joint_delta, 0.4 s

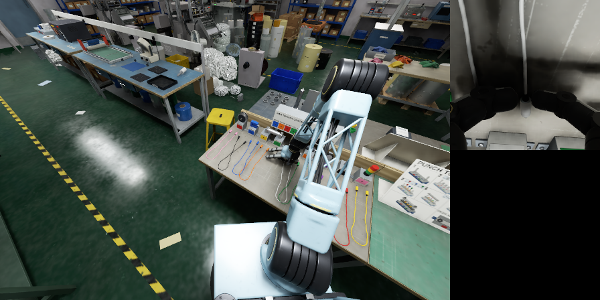R joints 26 47 1 113 11 8 -98, 655 -270 13, 21 -6 -98, 48 88 5, 14, tips 0 -20 158, 30 125 157, 0 17 160, -30 125 157. Torso joints 544. Base. Camera 18 199 902, 65 -3 -76, -5 -100 0

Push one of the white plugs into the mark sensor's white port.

R502513503496498489500499t500500500i500500500m500500500r500500500 B500500500
